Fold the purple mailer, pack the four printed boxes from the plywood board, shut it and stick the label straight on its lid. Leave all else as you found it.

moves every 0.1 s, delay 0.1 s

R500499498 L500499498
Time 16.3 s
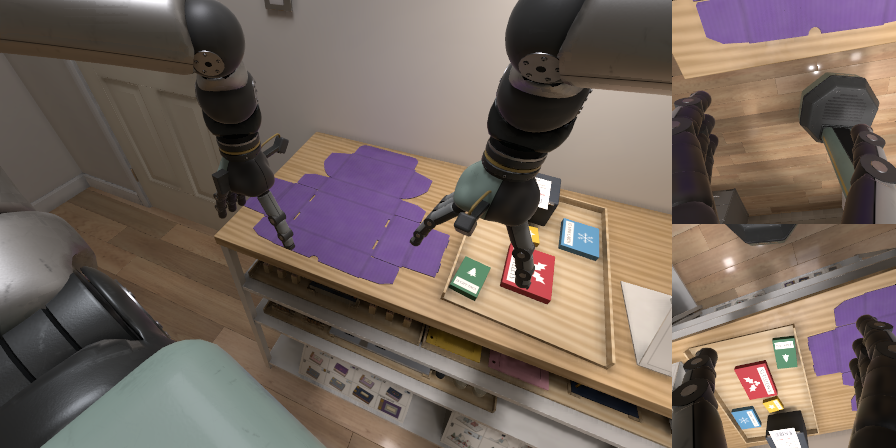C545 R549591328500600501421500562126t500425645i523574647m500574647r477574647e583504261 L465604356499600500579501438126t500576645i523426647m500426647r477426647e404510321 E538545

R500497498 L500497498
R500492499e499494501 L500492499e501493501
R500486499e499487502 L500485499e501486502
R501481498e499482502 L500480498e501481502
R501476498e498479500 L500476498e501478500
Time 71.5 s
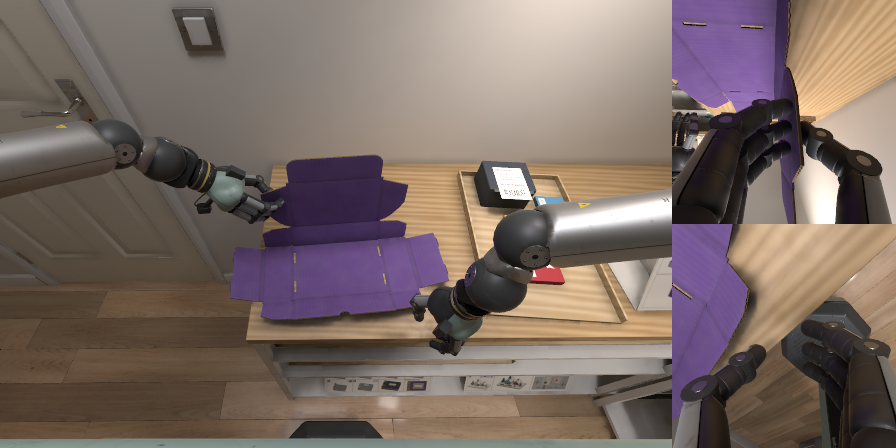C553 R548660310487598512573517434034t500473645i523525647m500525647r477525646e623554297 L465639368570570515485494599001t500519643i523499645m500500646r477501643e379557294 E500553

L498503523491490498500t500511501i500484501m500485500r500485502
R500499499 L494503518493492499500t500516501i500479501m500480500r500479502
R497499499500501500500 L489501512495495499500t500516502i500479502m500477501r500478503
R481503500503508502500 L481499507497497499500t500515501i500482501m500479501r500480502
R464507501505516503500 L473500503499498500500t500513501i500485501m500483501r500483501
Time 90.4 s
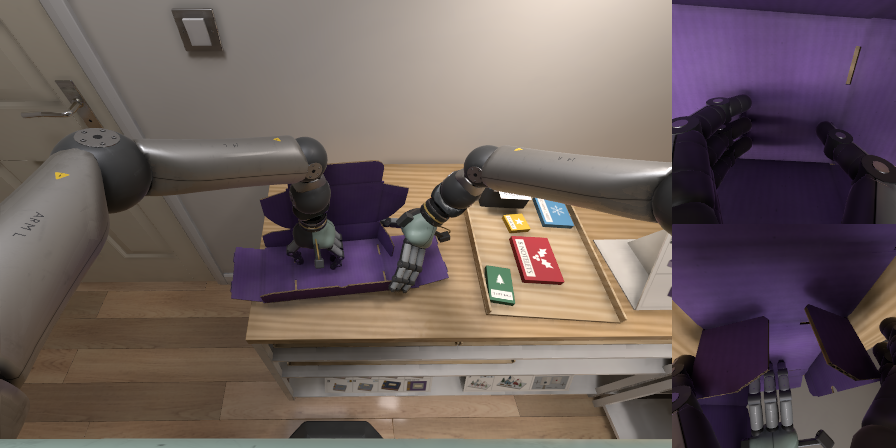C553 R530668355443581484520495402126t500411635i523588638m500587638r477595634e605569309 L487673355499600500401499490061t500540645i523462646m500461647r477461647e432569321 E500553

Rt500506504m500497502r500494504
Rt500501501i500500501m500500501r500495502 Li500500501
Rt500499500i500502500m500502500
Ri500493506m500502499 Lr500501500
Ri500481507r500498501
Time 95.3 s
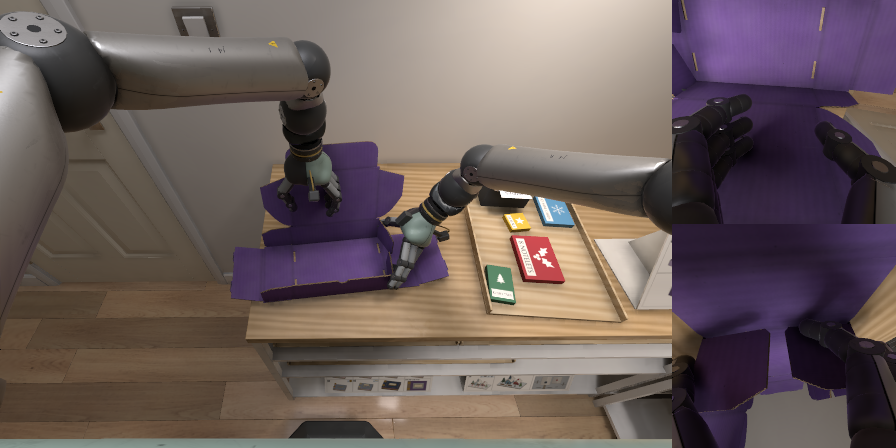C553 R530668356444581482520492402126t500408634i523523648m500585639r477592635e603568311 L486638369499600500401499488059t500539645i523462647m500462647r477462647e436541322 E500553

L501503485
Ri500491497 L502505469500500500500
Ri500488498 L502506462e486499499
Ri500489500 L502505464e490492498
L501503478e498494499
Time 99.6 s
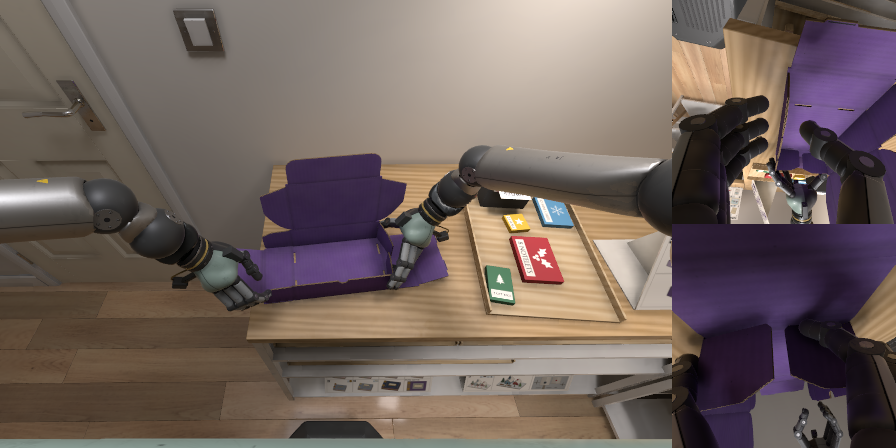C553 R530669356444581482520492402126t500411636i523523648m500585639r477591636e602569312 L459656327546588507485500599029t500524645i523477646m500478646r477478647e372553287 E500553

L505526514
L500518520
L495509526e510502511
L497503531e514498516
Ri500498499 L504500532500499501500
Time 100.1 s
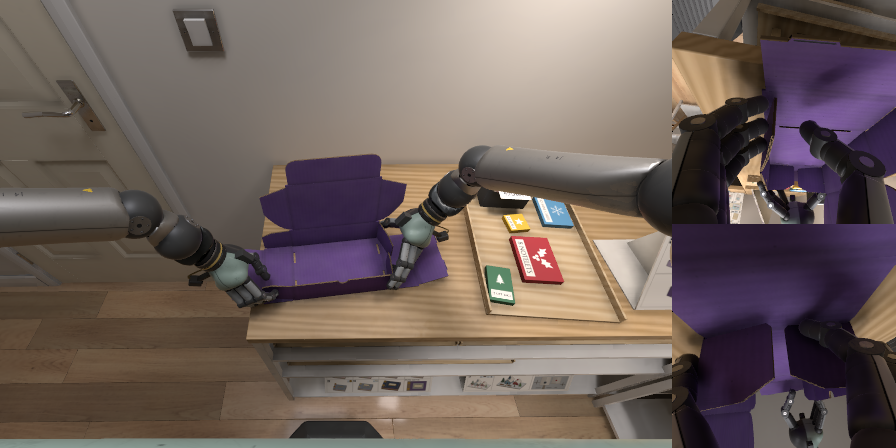C553 R530670356444581482520492402126t500411636i523523648m500585639r477590636e602569312 L459668335546588506487500599029t500524645i523477646m500477646r477476647e378559294 E500553

Ri500497497 L514499528500499502500
Ri500496497 L523499521499500503500r500503499
Ri500492497 L522500512499500503500
Ri500488499 L512500504500500502500r500503499
Ri500490501
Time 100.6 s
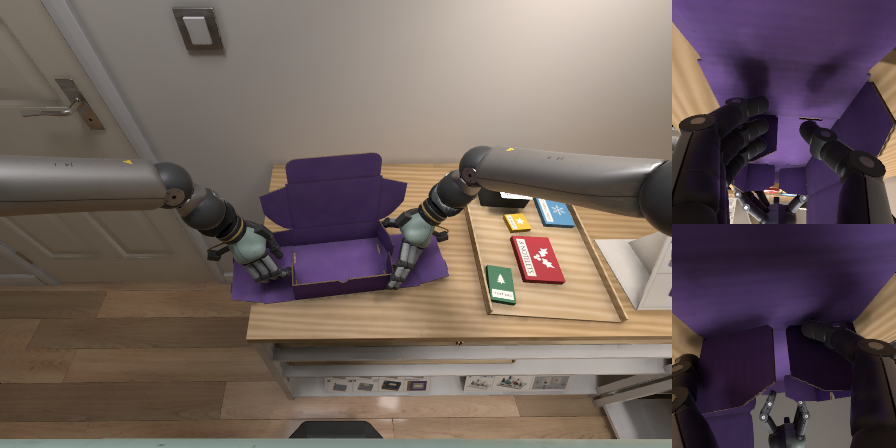C553 R530669356444581482520493402126t500411636i523525645m500585639r477592635e603569311 L467667348543590505487500599029t500524645i523477646m500477646r477476646e389558304 E500553

Lr500502500
hold
hold
hold
L514499499500500501500r500500501
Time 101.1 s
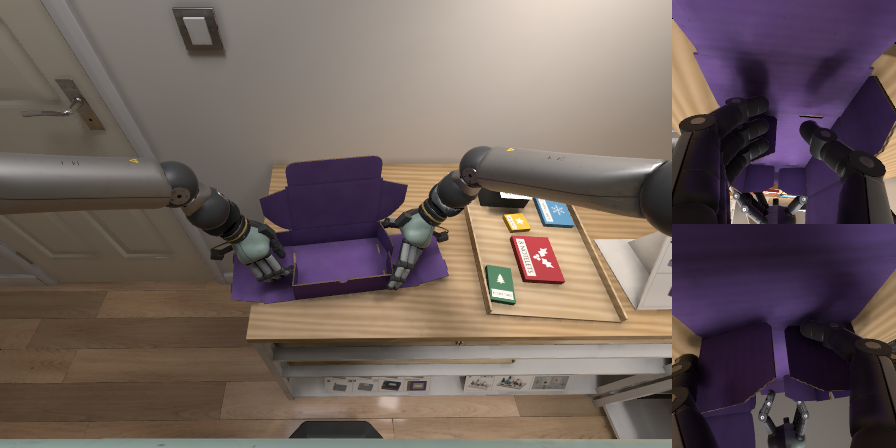C553 R530669356444581482520492402126t500411636i523524645m500585639r477591635e603569311 L467667348543590506487500599029t500524645i523477646m500477646r477479646e389558305 E500553

L528498496500500502500r500499500
L532498490
L526495488500500502500r500499500
L508481497r500498500
L489468509e492478496
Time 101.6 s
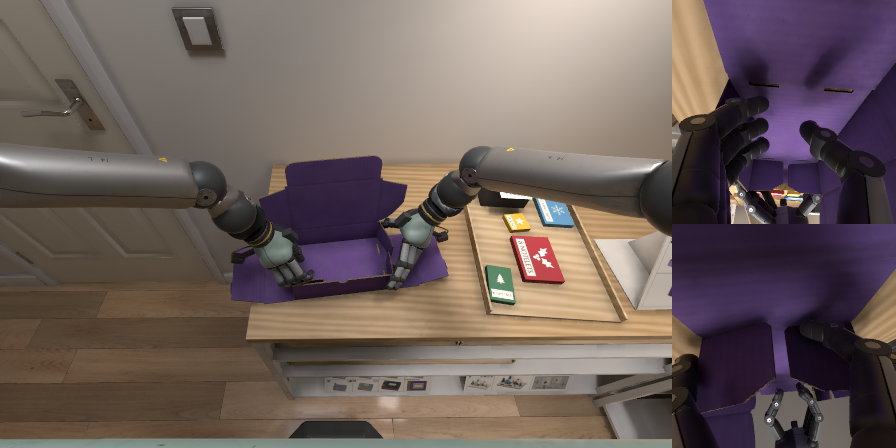C553 R530669356444581482520492402126t500411636i523524645m500585639r477591635e603569311 L480664345540592505487500599029t500524645i523477646m500477646r477479646e396558309 E500553

L474467514500499499500e483476489
L468474515500500498500
L460483515500500497500
L455490515500500497500
L457496517500500497500
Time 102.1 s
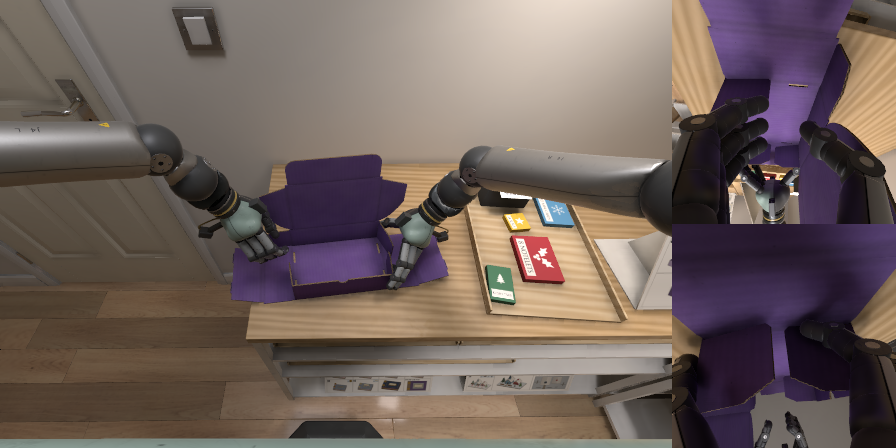C553 R530669356444581482520492402126t500411636i523524645m500585639r477591635e603569311 L463650352543590506486500599029t500524645i523477646m500477646r477477646e386549303 E500553

L464501521500500497500
L480508527500500498500
L494514530
L505520522
L511523511
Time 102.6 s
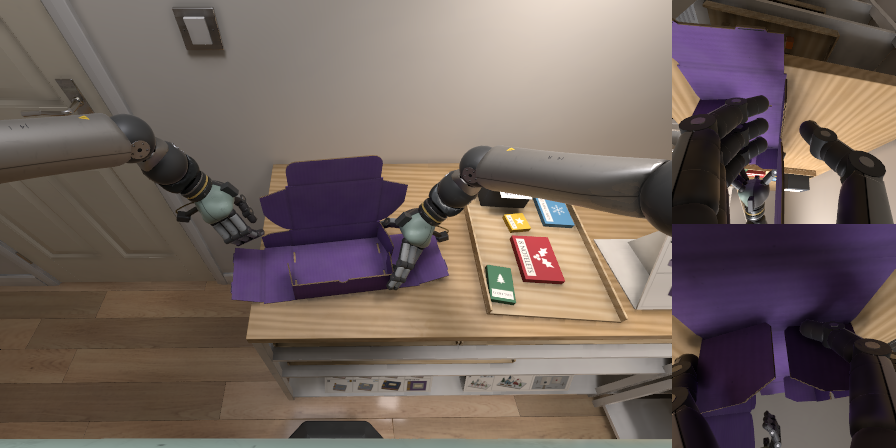C553 R530669356444581482520492402126t500411636i523524645m500585639r477591635e603569311 L450654365546588506486500599029t500524645i523477646m500477646r477477646e385551301 E500553

L513525501e514512511
L513525496501500500500
L512520489504500500500
L511513481506500500500
L511507473508499501500
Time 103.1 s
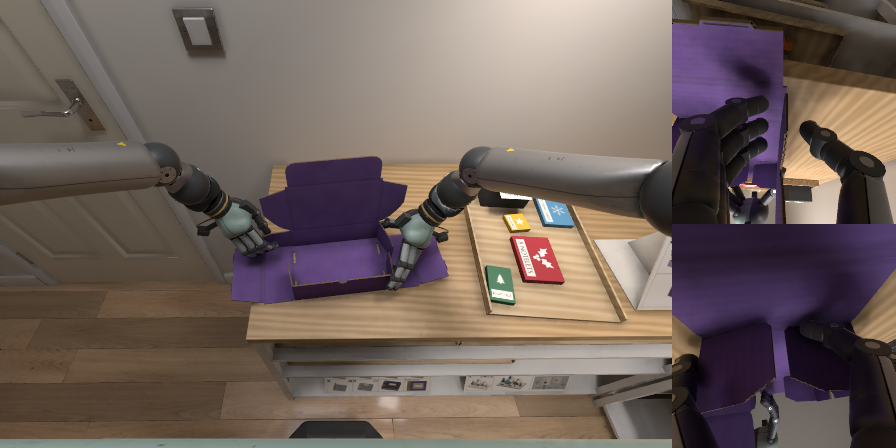C553 R530670355444581482520492402126t500411636i523524645m500585639r477591635e603569311 L457667363546588509487497599029t500524645i523477646m500477646r477477646e390558305 E500553

L513502471509499501500
L520500474506500502500
Ri500497502 L527499481503500504500
Ri500495503 L533499489504499507500
Ri500492502 L535499496505499510500r500498501e530495524
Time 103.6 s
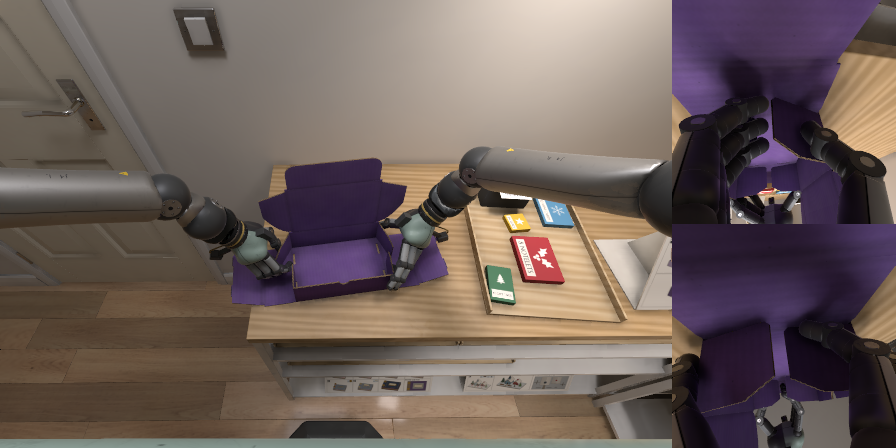C553 R530669356444581482520493402126t500412637i523523645m500585639r477592635e603569312 L467667351541589520486484598030t500525645i523477646m500477646r477480645e386560302 E500553

Ri500491502 L536498503507499511500r500495502
Ri500491502 L533497512508498511500t500499500
Ri500490502 L526498520507497510500
L518496523506498508500
L506482510504499505500
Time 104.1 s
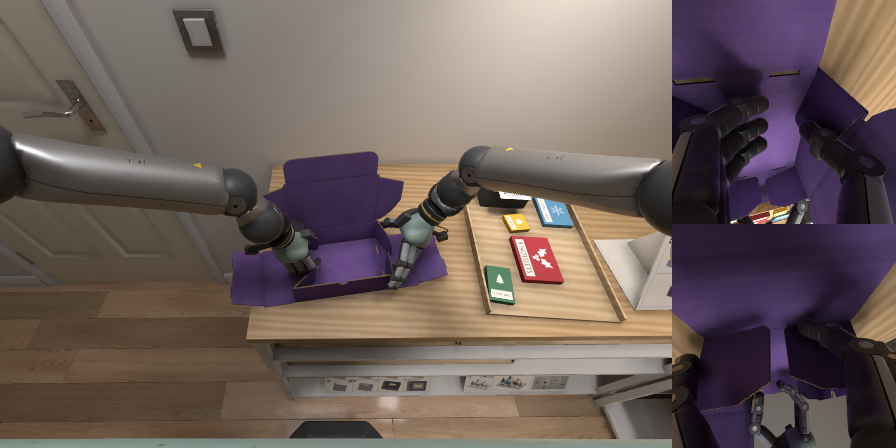C553 R530669356444581482520492402126t500411636i523522648m500585639r477591636e602569312 L483667357523592533487469594029t500524645i523477646m500477647r477476647e404559314 E500553

Ri500498498 L496466495r500501499
Ri500499497 L491459488t500502501e488471496
Ri500500497 L492461487e489473495
Ri500496497 L495477492t500501500
Ri500493499 L499492497
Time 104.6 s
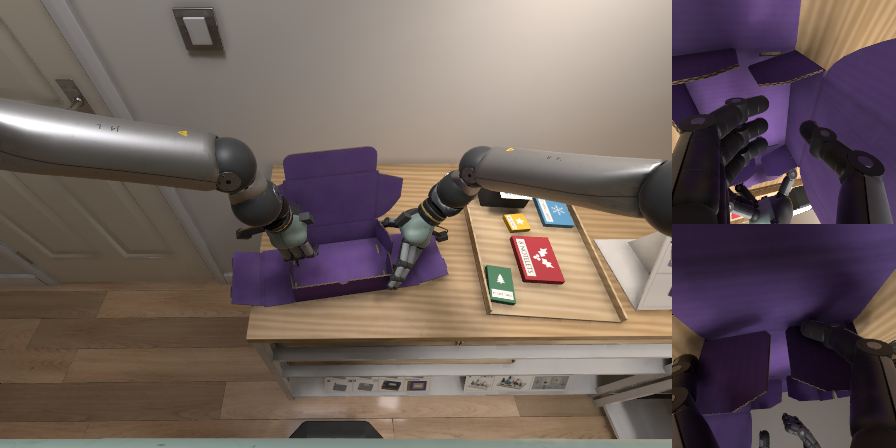C553 R530670356444581483520493402126t500410636i523524645m500585639r477593634e603569311 L482648354520591536487466593030t500524645i523477646m500477647r477477646e404548314 E500553

Ri500490501
hold
hold
Ri500496503
Ri500494503
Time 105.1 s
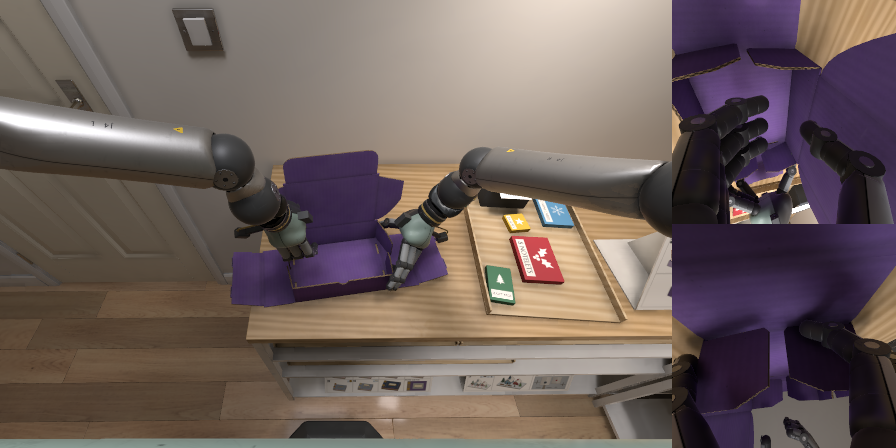C553 R530670356443581482520493402126t500411636i523523645m500585639r477592635e603569311 L481648354520591535487467593030t500524645i523477646m500477647r477477646e403547314 E500553

Ri500491502 L496501500499500501500
Ri500491502 L480505498496499501500
Ri500491502 L462509495493499502500
Ri500490501 L453512493492499502500
L453512494492499502500
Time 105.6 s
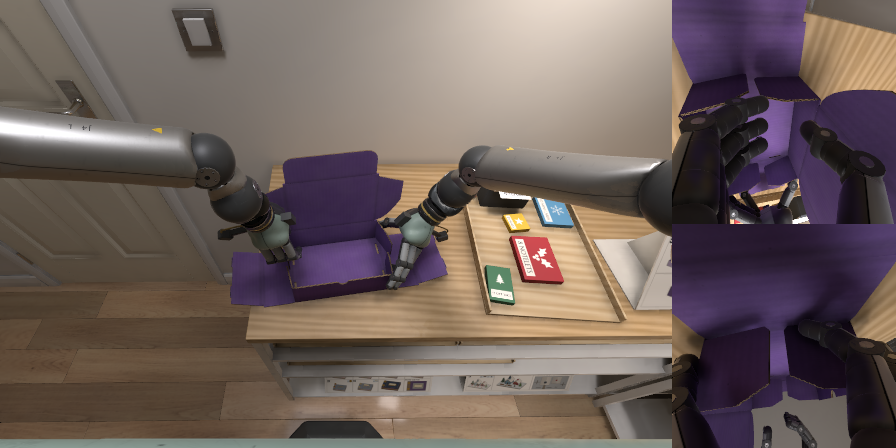C553 R530669356444581482520492402126t500411636i523522648m500585639r477591636e602569312 L470651352517594529487473596030t500524645i523477646m500477647r477477646e397547311 E500553

L454512494492499502500e478500484
L454512494491499502500e481498485
L454511495491499502500
L454512494491499503500
L455513494492499503500
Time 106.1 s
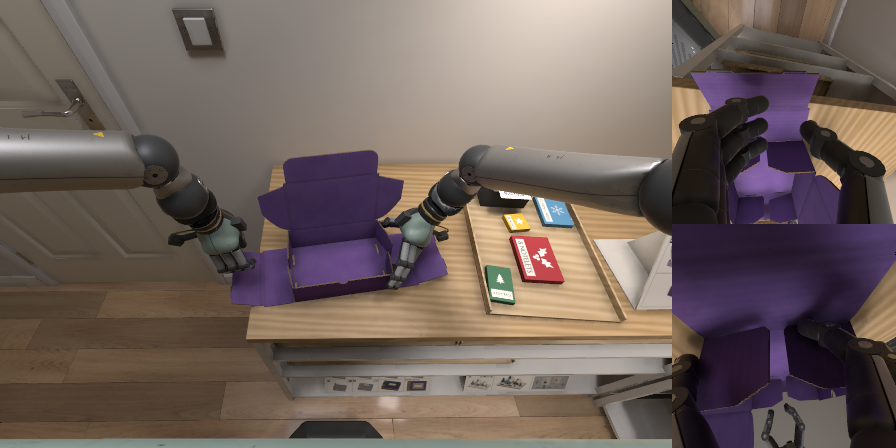C553 R530669356444581482520492402126t500411636i523522648m500585639r477591636e602569312 L444657348514598513486489598030t500524645i523477646m500477647r477477646e385548301 E500553

L458513495492499502500e488510489
L468516496494499502500e492514493
L481520497496499502500
L495524499
L504525502
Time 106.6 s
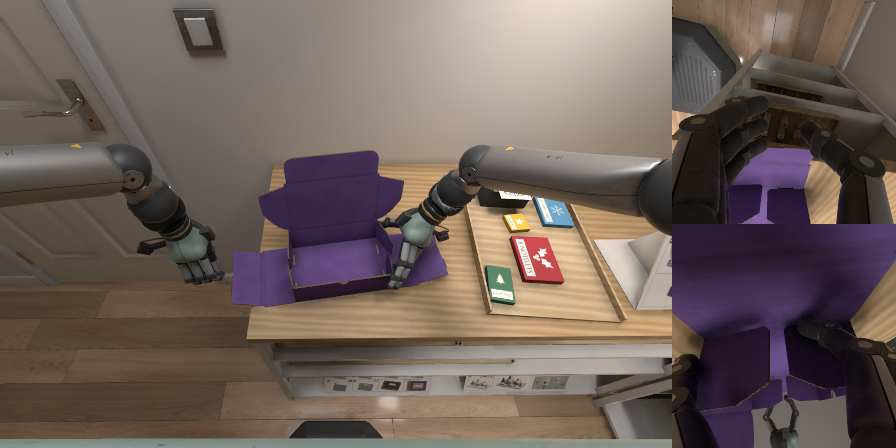C553 R530669356444581482520492402126t500411636i523522648m500585639r477591636e603569312 L427667345510599502484500599030t500524645i523477646m500477647r477477646e380553297 E500553

L505516501500500500500
hold
L501500500
hold
hold
hold
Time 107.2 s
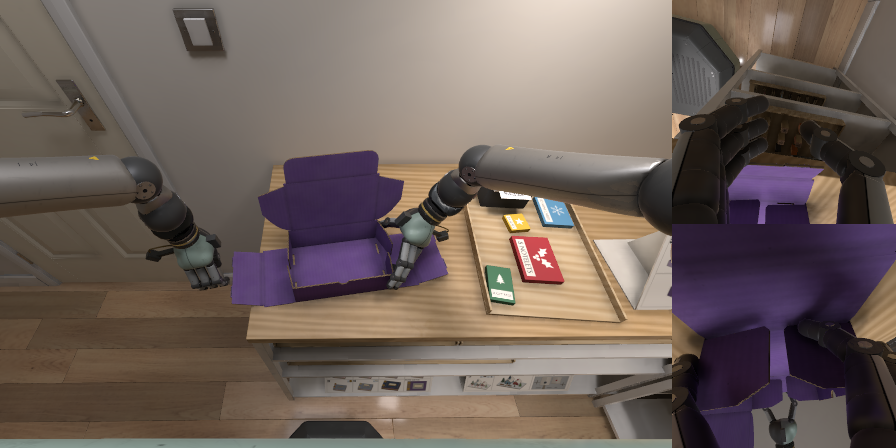C553 R530669356444581482520492402126t500411636i523522648m500585639r477591636e602569312 L429672345510599502484500599030t500524645i523477646m500477647r477477646e382557299 E500553

L501499501
hold
L501500501
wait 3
L507499501500500498500
L514499502500500495500
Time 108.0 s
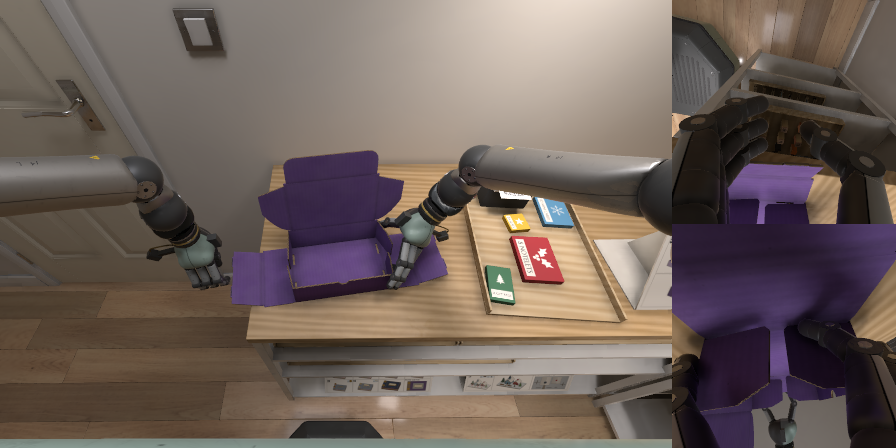C553 R530669356444581482520492402126t500411636i523522648m500585639r477591636e602569312 L429672345511599502484500599030t500524645i523477646m500477647r477477646e382557299 E500553

L514498502501500490500
L513497502503500485500
L514497502503500481500r500500501
L518498503503498481500r500499501
L522497503503487488500
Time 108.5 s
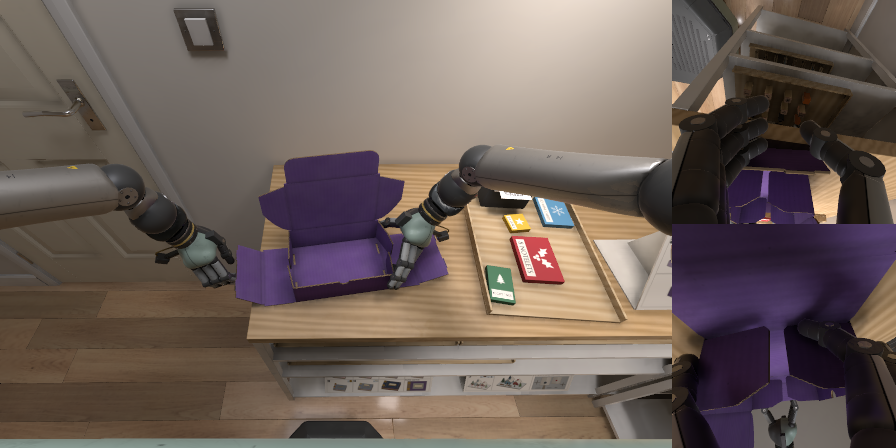C553 R530669356444581482520492402126t500411636i523522648m500585639r477591636e603569312 L437671347535593505484500599030t500524645i523477646m500477647r477477647e378559293 E500553

L527494502501475496500e496506494
L520490501499473502500e500500500
L512486500498476504500e501496502
L508485500497477505500e503494505
L509485500497477505500e508495510
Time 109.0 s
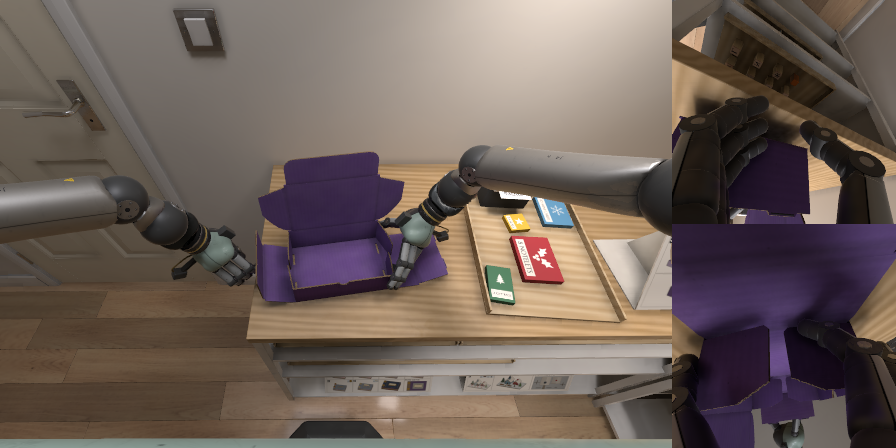C553 R530669356444581482520492402126t500411636i523521648m500585639r477592635e602569312 L446666347532592521446500584030t500525645i523477646m500477647r477477647e375561290 E500553

Ri500500498 L511485500496476505500e512494515
Ri500501497 L512486500494476506500
Ri500502497 L515486500493477506500
Ri500499498 L517487500493477505500
Ri500495501 L518489500493476505500
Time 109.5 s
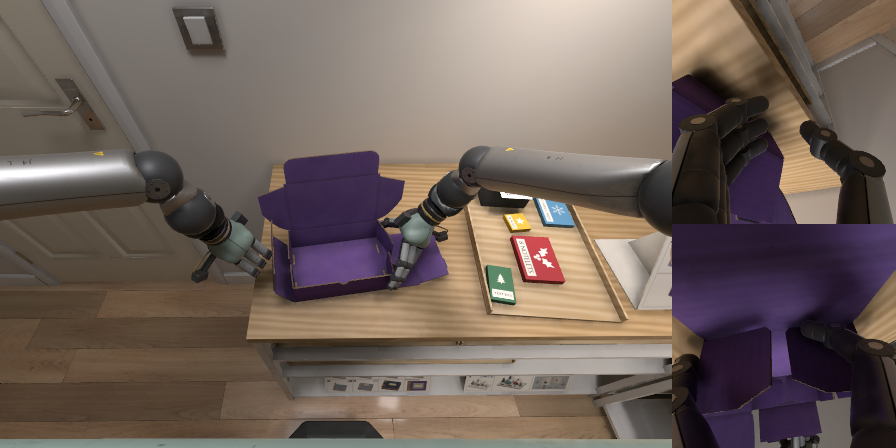C553 R530669356444581482520493402126t500411636i523525644m500585639r477593634e603569311 L452658347515596522415501553030t500525645i523477646m500477647r477477647e382558298 E500553

Ri500491502 L519490500492476505500
L519492500492478504500
Ri500496503 L517495500492480502500
Ri500493502 L513498500492482495500
Ri500491502 L507501500493483488500
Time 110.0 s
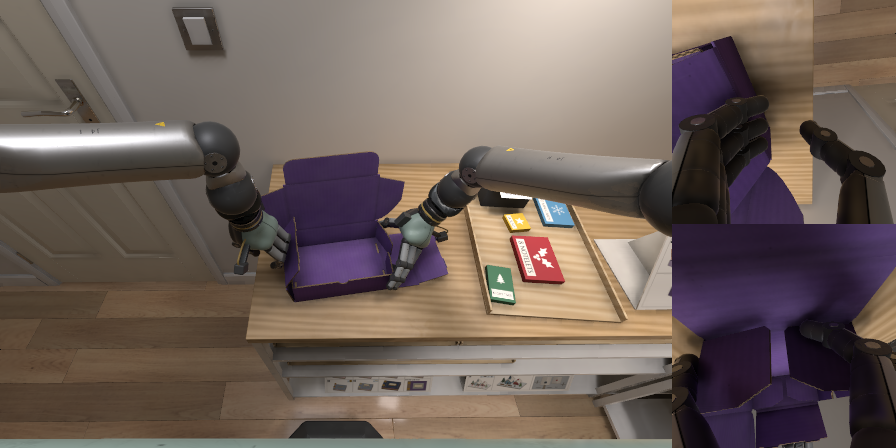C553 R529669356443581482520493402126t500411636i523523645m500585639r477592635e602569311 L462654347504599512401502514030t500524645i523477646m500477647r477478647e397556310 E500553

Ri500491502 L504502500493484485500e483508488
Ri500491502 L505502500493485483500
Ri500491502 L506501501495489481500r500499500
L506501500498494480500
L507500501501498478500
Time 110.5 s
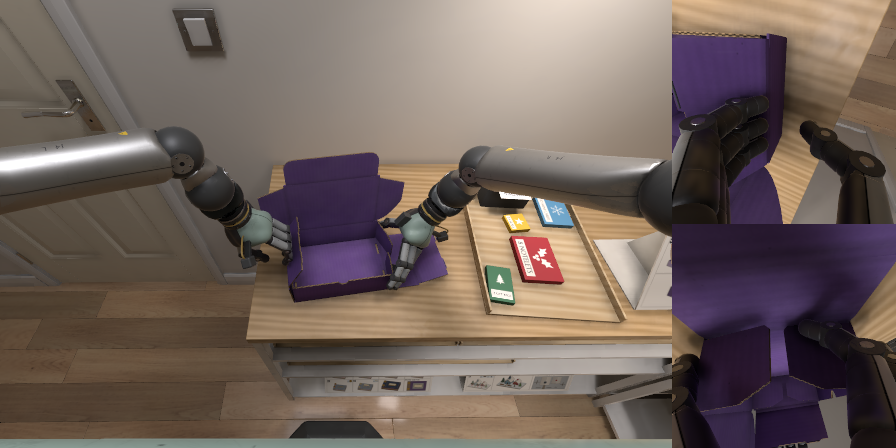C553 R530669356444581482520492402126t500411636i523522647m500585639r477591636e602569312 L466655346533594505407533486029t500524645i523477646m500477647r477478647e388562303 E500553

L507500501503499477500
L509501502504500476500r500498500
L512503502504500478500m500499500
L514504503
L515506502500500501500
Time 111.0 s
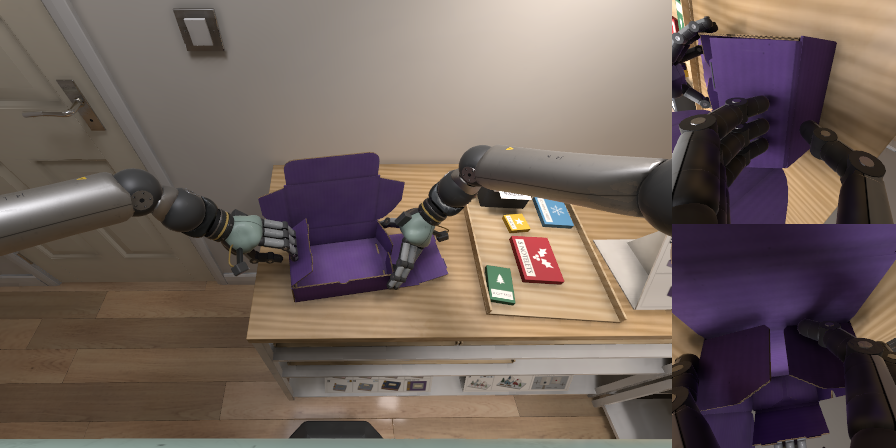C553 R530669356444581482520492402126t500411636i523522648m500585639r477591636e603569312 L471656348567574511427567488029t500525645i523477646m500478646r477478646e377572290 E500553

L514506502498500512500m500498501r500497501e518494523
L510506501496500520500e526486532
L509505500496500524500m500498501
L508507500496501525500m500498501r500501500
L507508500496501525500
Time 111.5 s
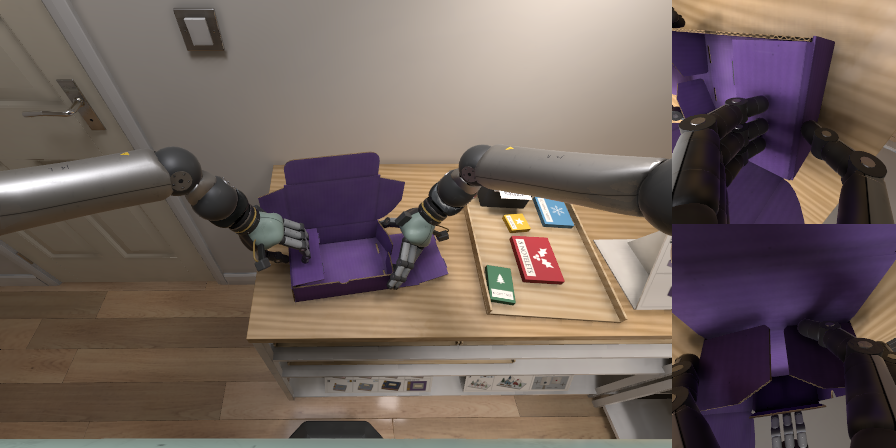C553 R530669356444581482520492402126t500411636i523522648m500585639r477591636e603569312 L476657348548588507414548486030t500525645i523477646m500478646r477475647e387568301 E500553

L506508500497500525500
L505508501497500525500t500498500
L504509501496500525500t500497500i500501500m500501500r500501500e565491529
L504509500496500525500t500493498i500503499m500504499r500503499e571485525
L504508500497500524500e572482518
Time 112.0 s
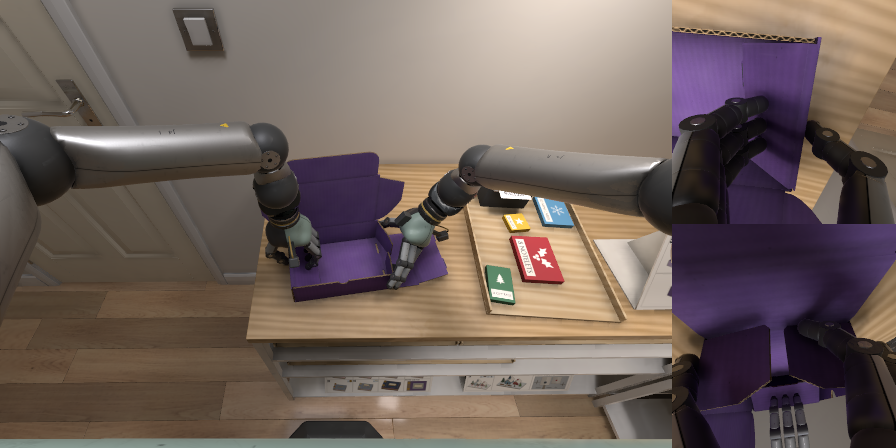C553 R530669356444581482520492402126t500411636i523522648m500585639r477591636e602569312 L478662348501600499401501484033t500527645i523477646m500476647r477476647e414563318 E500553

L502504501499500516500t500492498e550490510
Lt500491498r500503500e520497503
Lt500489497i500502500
hold
Lt500491498
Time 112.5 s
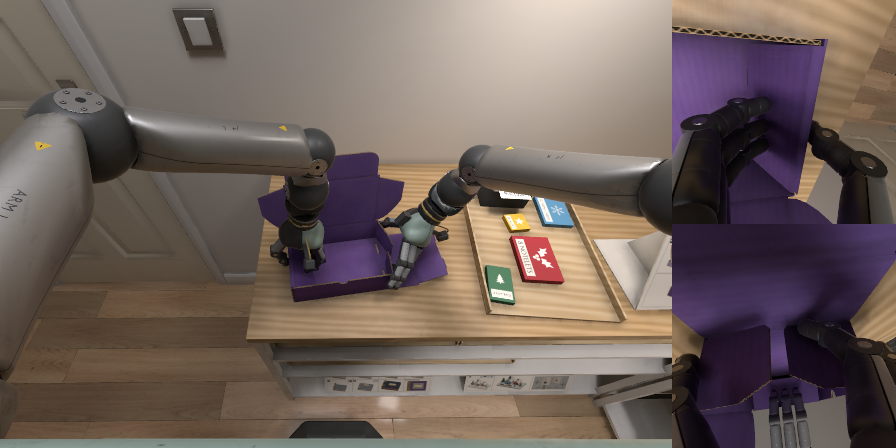C553 R530669356444581482520492402126t500411636i523522648m500585639r477591636e602569312 L478663348483599497403483484030t500526645i523480646m500479646r477479646e433558323 E500553

Lt500493498r500502499
L501500501500501501500t500491498r500503499
L499501501500501505500t500487496i500504499m500505499r500505499e518496503
L497502500499500510500t500485496i500505499r500505499e531491502
L497502500499500511500t500485495i500506498m500506498r500505498e535492502
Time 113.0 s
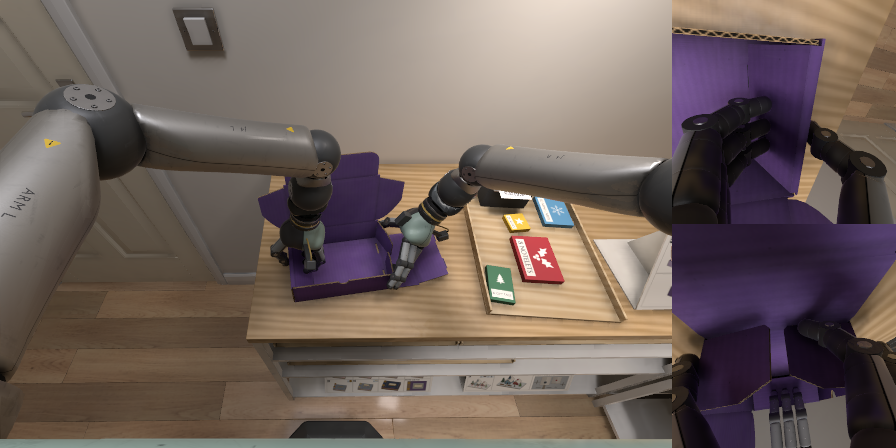C553 R530669356444581482520492402126t500411636i523522648m500585639r477591636e602569312 L478663348480598496403480485028t500525645i523480646m500480646r477480646e436557323 E500553

L497502501499500510500t500486496i500506498m500506498r500506498e532495500
L496501501499500508500t500486495i500507498m500507498r500506498e526496499
L496501501r500506499e515496500
Lt500487495i500507498m500507498r500506498e508494500
L496500500t500486495r500507498
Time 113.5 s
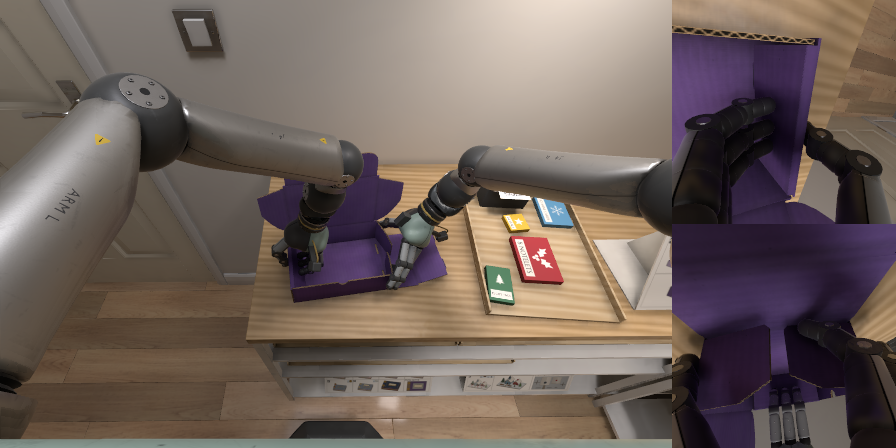C553 R529669356444581482520492402126t500411636i523522648m500585639r477591636e602569312 L476664348467594494407467485018t500519643i523483645m500483645r477483645e448554323 E500553

Ri500499497 Lt500485495i500508498m500508498
Ri500501497 Li500509498r500508498
Ri500502497 Lt500484494m500509498r500509498
Ri500499498 Lt500483493i500510497m500510497r500509497
Ri500496501 L496501500501500501500
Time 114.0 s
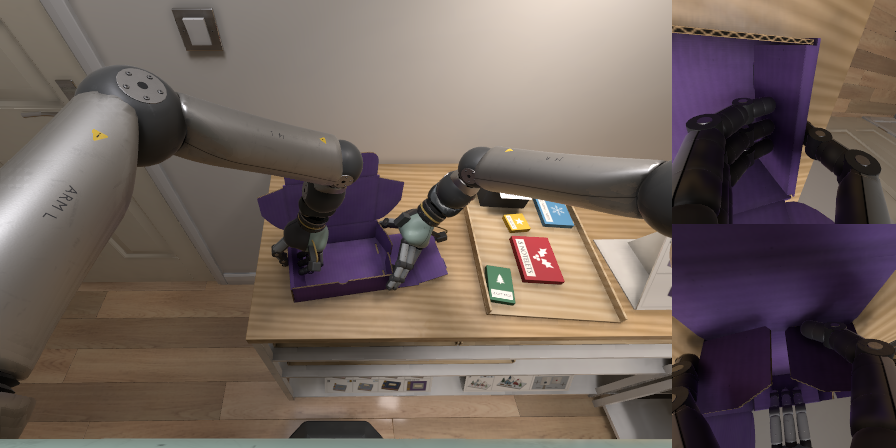C553 R529670356443580482520493402126t500411636i523524644m500585639r477592635e602569311 L476664348468594494407467485018t500519644i523483645m500483646r477483645e448552323 E500553

Ri500491502 L495500500502500496500t500481492i500511496m500511496r500510496
L494499500502500490500
Ri500497503 L494499500502500487500t500480491i500512496m500512496r500511497
Ri500494503 L494499500502500487500t500480491i500513496m500512496r500511497
Ri500491502 L496498500502500486500e460495495
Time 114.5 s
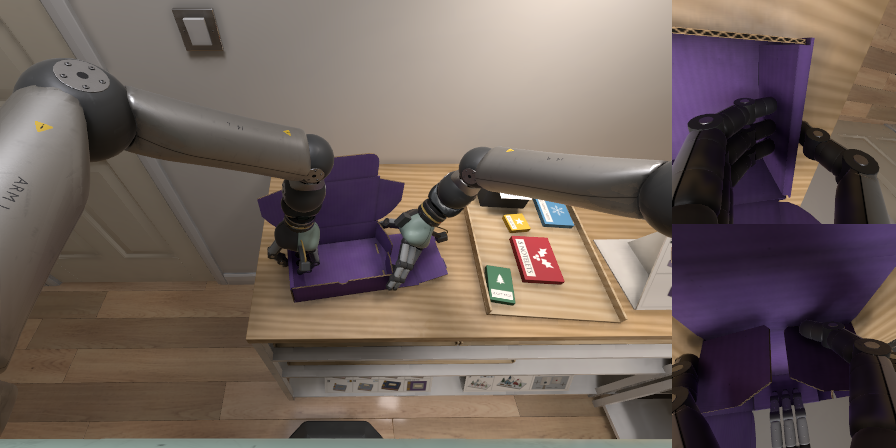C553 R530670356443581482520493402126t500411636i523523645m500585639r477592635e603569311 L475664348484599497403483485013t500516643i523485645m500485645r477485645e436551323 E500553

L496498500502500486500t500480491i500514495m500513495r500513495
Ri500491502 L497498500503500486500
L497498500502500486500t500479491i500515494m500514495r500514495
L498499501501500491500t500479490i500516494
Lt500479490i500516493m500515494r500515494
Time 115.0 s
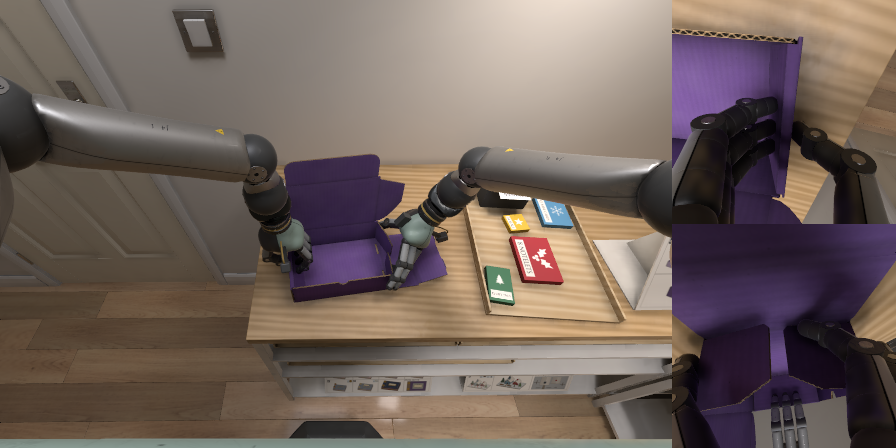C553 R530670356444581482520492402126t500411636i523522647m500585639r477591636e602569312 L474664348509600501402509484010t500513642i523486646m500486646r477486645e414551319 E500553

Lt500478489i500518492m500516493r500516493
L500499501
Lt500477488m500517493r500516493
hold
Lt500475487i500519491r500517492
L501501500499500504500t500487494i500510496m500509496r500509496
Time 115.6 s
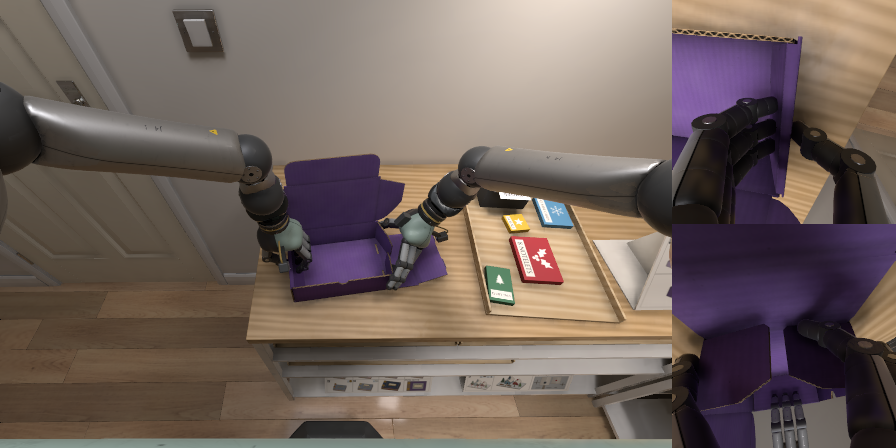C553 R530670356444581482520492402126t500411636i523522648m500585639r477591636e602569312 L474664348510599501402510485009t500514642i523486646m500487646r477487646e412551318 E500553

L503501501498500511500t500501500i500500501m500500499r500500501
L506501501498500517500i500499500m500499500r500499500
L508502501498500519500i500499500m500499500
L508503501497500518500t500499499i500498499m500499500r500499499
L508503501497500518500i500498500m500498500r500498500
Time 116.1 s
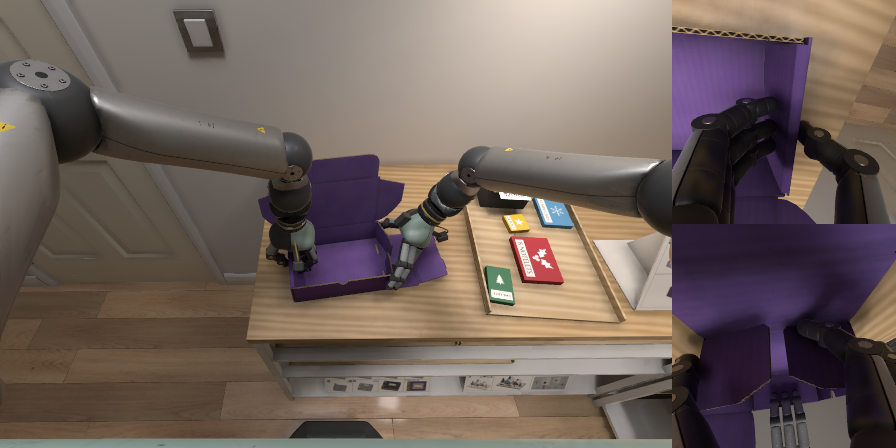C553 R530670356444581482520492402126t500411636i523522648m500585639r477591636e602569312 L476664348488599498402488484015t500518644i523486646m500486646r477486646e430551323 E500553

L507502501498500514500t500499498i500495500m500495500r500495500
Li500495500m500495500r500494500
L502501500500501502500t500495497m500495500r500495500
Lt500492497i500499500
L501501500500500500500t500492497m500498501r500500501
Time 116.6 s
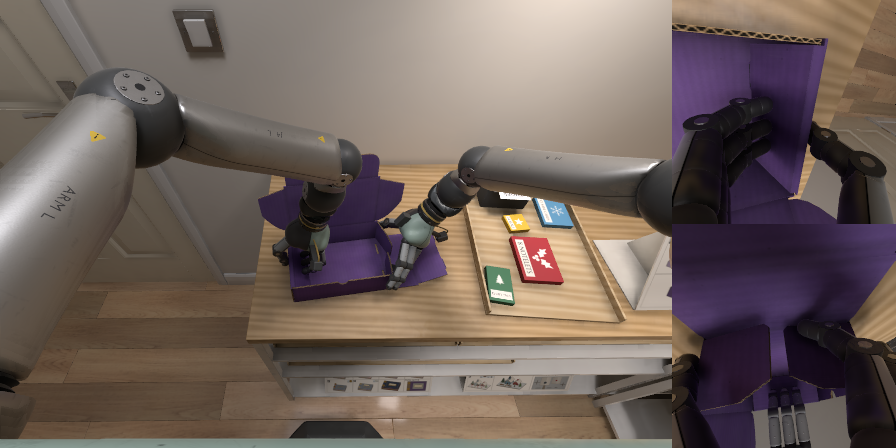C553 R530670356444581482520492402126t500411636i523522648m500585639r477591636e602569312 L477664348469595495406469485026t500524644i523480646m500480645r477480645e448553323 E500553

L501501500500500501500t500501500i500498501m500501501
L499502500499500505500t500502501m500503501r500503501
L498502499498500507500r500499501
L496502499499500507500t500498500i500501500m500501500r500501500
L495502499499500506500t500487496i500507498m500505498r500505498
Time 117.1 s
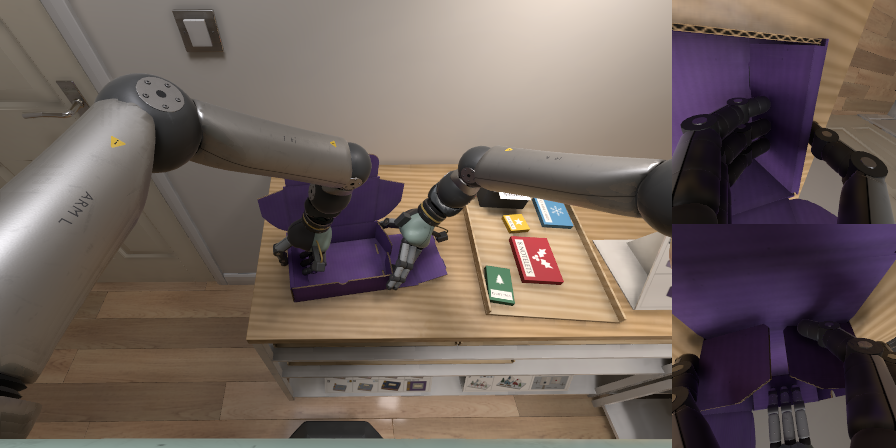C553 R530670356444581482520492402126t500411636i523521648m500585639r477591636e602569312 L477665348463593494408463485028t500526645i523478646m500480647r477480647e453554323 E500553

L496502499t500492498i500504499m500503499r500503499
L496501499500500502500t500496499e505499498
Li500502500m500504499r500504499
L497501500t500497499m500503499r500503499
Li500502500
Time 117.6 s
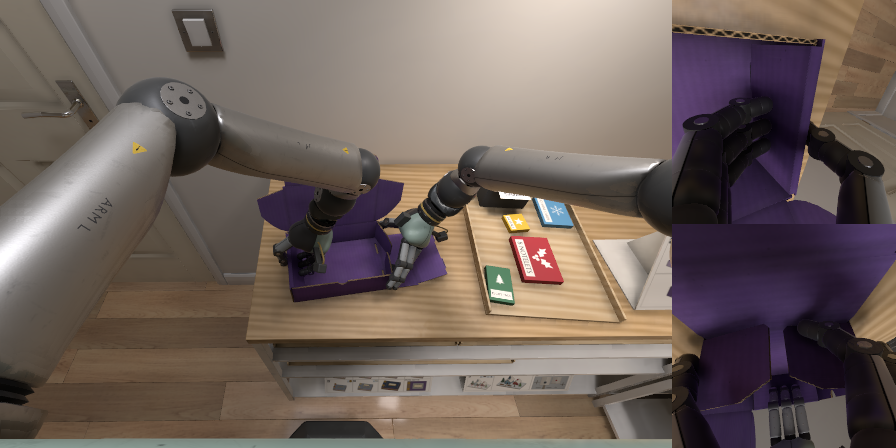C553 R529669356444581482520492402126t500411636i523521648m500585639r477591636e602569312 L476665348458591493411458486023t500522644i523481646m500480646r477481646e457555322 E500553

Lt500498500
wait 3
L498501500
hold
Lt500497499r500502500
L499500500
hold
L498501500t500496499i500503500m500503500r500504500
Lt500495498m500504499r500504499
Lt500494498i500504499
L499501500t500493498m500504499r500505499
Lt500492498i500504499
L500500500t500491497i500505499m500505499r500506498
Lt500490497
Lt500489497i500506499m500506499r500507498
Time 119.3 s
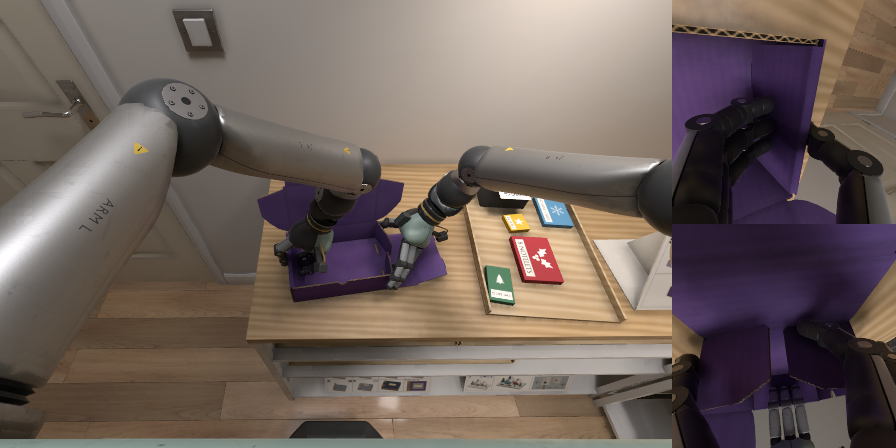C553 R529669356444581482520492402126t500411636i523521648m500585639r477591636e602569312 L476664348458591493411458485022t500521644i523482646m500482646r477482646e458555322 E500553

Lt500488496i500506498
Lt500487496i500507498m500507498r500507498
Lt500486495i500508498m500508498r500508498
hold
Lt500485494i500508497m500509497
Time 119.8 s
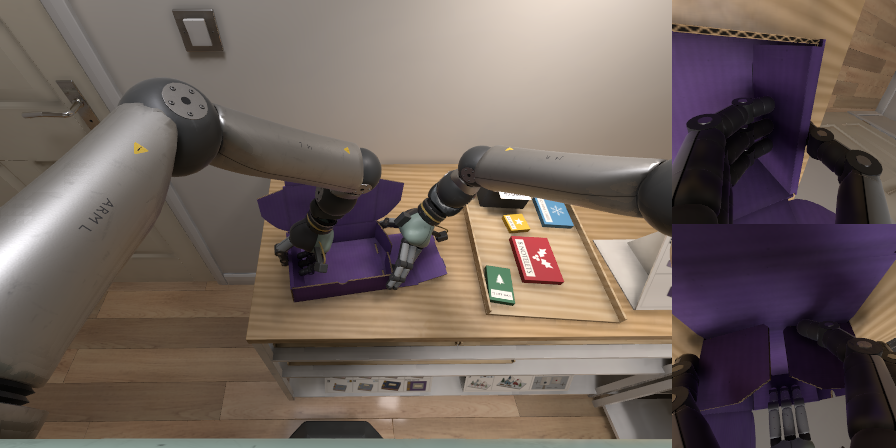C553 R529669356444581482520492402126t500411636i523521648m500585639r477591636e602569312 L476664348458591493410458485021t500521644i523483646m500483647r477483646e458555322 E500553

Lt500484494i500509497r500508497
L498501500t500483493m500509497r500509497
hold
Lt500482493i500510497m500510497r500509497
Lt500481492i500510496r500510496
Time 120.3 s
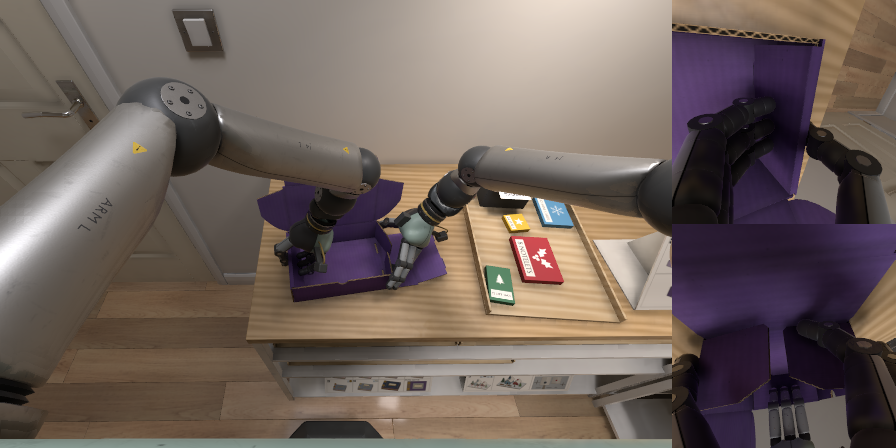C553 R529669356444581482520493402126t500411636i523521648m500585639r477591636e602569312 L476664348459591493410458485019t500520644i523483646m500483646r477483646e457555322 E500553

hold
Lt500479491i500511496m500511496r500511496
hold
Lt500479491m500511496r500510497
Lt500478490i500510497
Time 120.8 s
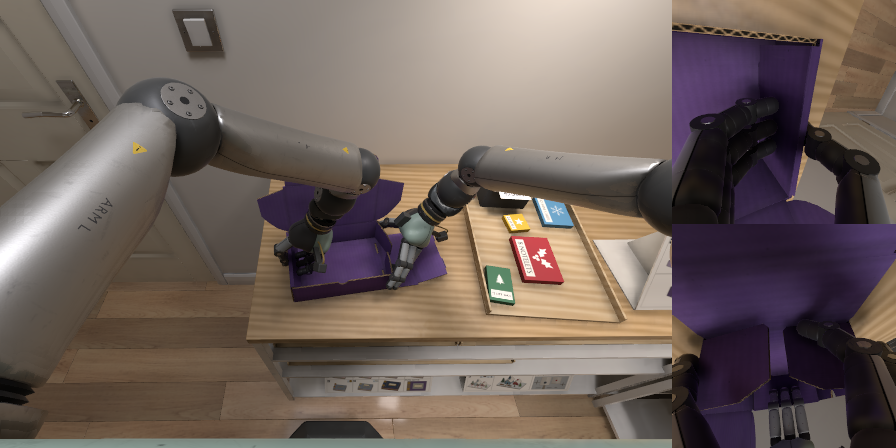C553 R530669356444581482520492402126t500411636i523521648m500585639r477591636e602569312 L476665348458591493411458485014t500518644i523487645m500486645r477487645e457555322 E500553

Lt500478490i500510497m500510497r500510498
Lt500478489m500510496r500510497
L502501500500500499500t500477489i500510497m500510497r500510497
L502500500501500494500t500476488i500510496m500510496r500510496
L501499500502501487500m500509497
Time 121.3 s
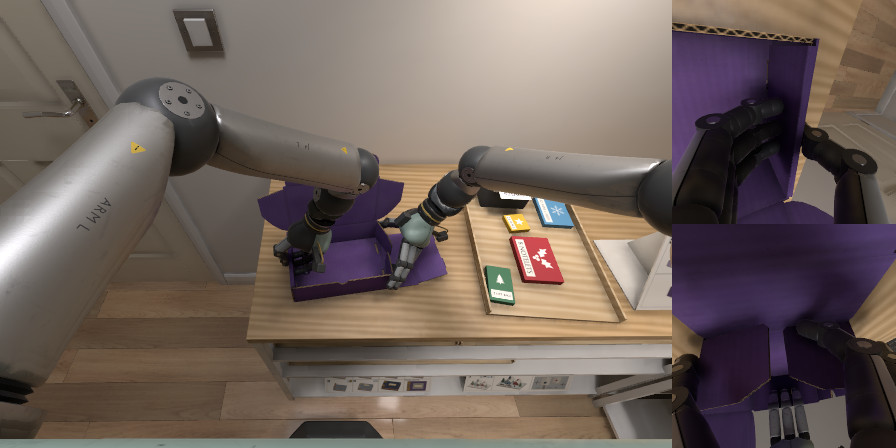C553 R530669356444581482520493402126t500411636i523521648m500585639r477591636e602569312 L475664348459591494410459485007t500515643i523491645m500491645r477490645e457555322 E500553

L500499499502501482500t500475487i500510496m500510496r500510496
L501498499502500481500t500475487i500511496m500511496r500511496
L501498500502500482500i500512495m500512495r500512495
L502498500502500482500t500475486i500513494m500513494r500513494
L502498500502500481500i500514494m500514494r500514494e451498491
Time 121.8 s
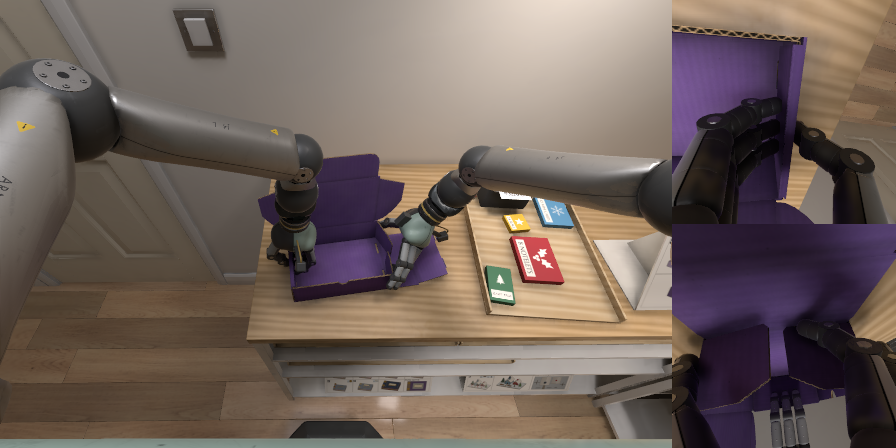C553 R530669356444581482520492402126t500411636i523521648m500585639r477591636e602569312 L474664348489599498402488484004t500512642i523490645m500490646r477490646e432550323 E500553

L502498500503500482500
L503498500502500487500t500476486i500515493m500515493r500515493
hold
hold
L506503500499501507500t500477488i500516492m500516492r500516492
